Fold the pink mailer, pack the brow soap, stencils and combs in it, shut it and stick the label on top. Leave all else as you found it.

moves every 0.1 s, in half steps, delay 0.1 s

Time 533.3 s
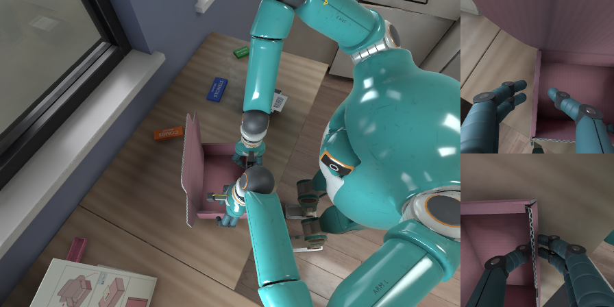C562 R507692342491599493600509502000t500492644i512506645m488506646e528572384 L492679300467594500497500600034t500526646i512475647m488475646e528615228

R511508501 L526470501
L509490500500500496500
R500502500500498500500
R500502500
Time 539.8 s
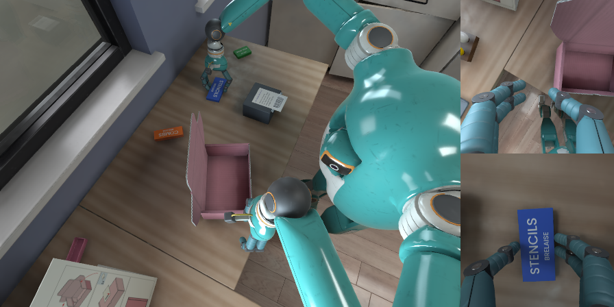C562 R478699436494598480405500530053t500464646i512534647m488534647e546605459 L505657282474597499497500600036t500527646i512474647m488474646e547602212

Ri500498499m500499499
R500486500t500506499i500496499m500496499
R500464500t500511498i500494499m500494499
R500446500t500512498i500493499m500493499
R500442500500498500500i500492499m500492499
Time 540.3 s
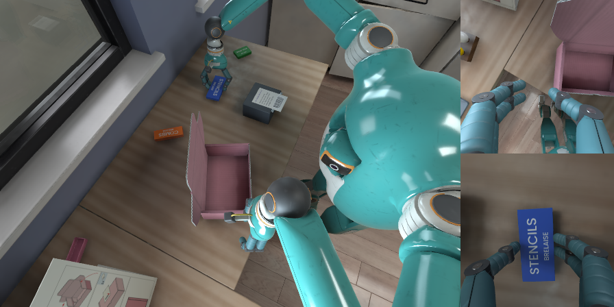C562 R478695436494598480405500530051t500465646i512533647m488534647e548604459 L505657282474597499497500600036t500527646i512474647m488474646e547602212

R500454500t500511498i500491499m500491499
R500480500e504484497
Re497492496
hold
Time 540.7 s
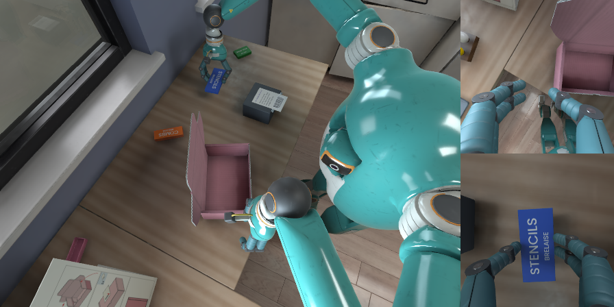C562 R478686436494598480404500529049t500466646i512531647m488534647e550600460 L505657282474597499497500600036t500527646i512474647m488474646e547602212

R500498500t500511497i500496499m500487497
R508490477500508500500
R525480437500522500500
R537470407500530500500
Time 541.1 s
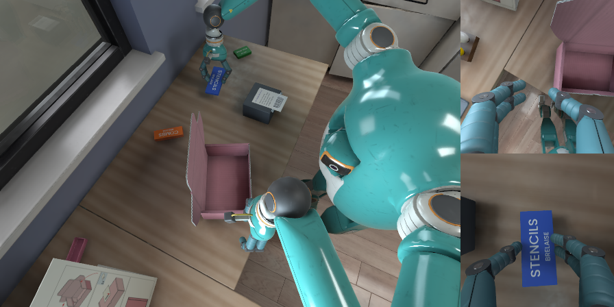C562 R480685432493598480406500533047t500467645i512529646m488534647e551598460 L505657282474597499497500600036t500527646i512474647m488474646e547602212

R541468398500532500500
R540470400499534497500e501466487
R539470399499534497500 L500500500
R539468399500534500500
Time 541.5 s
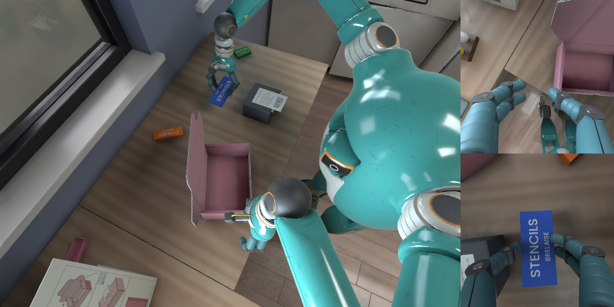C562 R488678410489598483417500555047t500467645i512529646m488534647e552591457 L505657282474596499497500600036t500527646i512474647m488474646e547602212

R540470400500534500500
R539468399498534499500e471462458
R537470398499534497500e464456445 Le502494501
R529476395499536497500e456456433
